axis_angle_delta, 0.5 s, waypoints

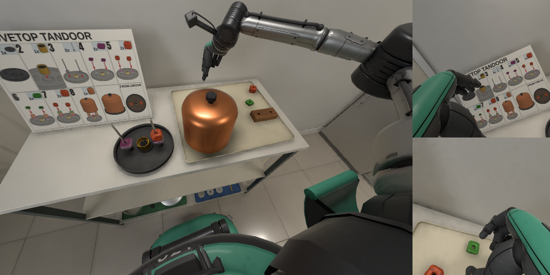R 640 -216 145, 6 22 -97, 96 -29 -1, 31, tips 15 15 124, 15 78 125, 6 44 74, -10 40 66, -22 39 59. L 396 271 365, 34 -25 -91, -94 0 -35, 96, tips 15 12 123, 21 -106 124, 4 -106 125, -13 -107 122, -28 -104 102. Base. Camera 148 -28 443, 52 -24 -82, -34 -94 6

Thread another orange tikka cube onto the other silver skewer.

right position: -1.3 -19.9 -3.2; rotation: -0.01 -0.06 -1.00 8.9; gripper: 3.1; thumb: 0.0 0.0 0.0; index: 0.0 0.0 0.0; middle: 0.0 0.0 0.0; ring: 0.0 0.0 0.0; little: 0.0 0.0 0.0
left position: 0.0 0.0 0.0
base: 0.0 0.0 0.0
